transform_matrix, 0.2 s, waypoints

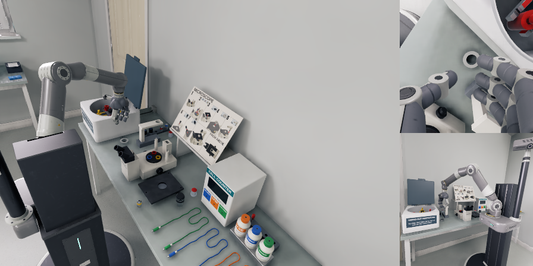R 435 -443 980, 6 4 -100, 62 -79 1, 27, tips 0 -26 175, 30 24 178, 0 24 178, -30 24 178. Base. Camera -892 45 1844, 61 -56 -56, -61 -78 12
matrix: 0.783 0.619 0.061 0.435 0.617 -0.786 0.041 -0.443 0.073 0.006 -0.997 0.980; gripper: 0.027; thumb: 0.000 -0.026 0.175; index: 0.030 0.024 0.178; middle: 0.000 0.024 0.178; ring: -0.030 0.024 0.178
base: 0.000 0.000 0.000

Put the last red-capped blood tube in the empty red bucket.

matrix: 0.783 0.619 0.061 0.434 0.618 -0.786 0.040 -0.443 0.073 0.006 -0.997 0.980; gripper: 0.028; thumb: 0.000 -0.027 0.175
base: -0.016 0.000 0.000
